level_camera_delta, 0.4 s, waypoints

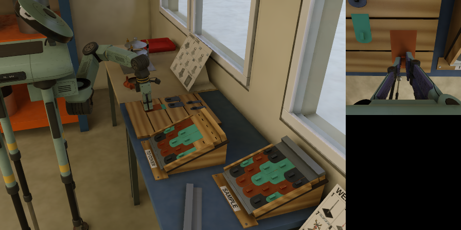R -134 839 1535, 11 99 4, 29 1 -96, 11. Base. Camera 942, 0 50 86, 100 0 0

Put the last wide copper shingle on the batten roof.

R572484372503500489489
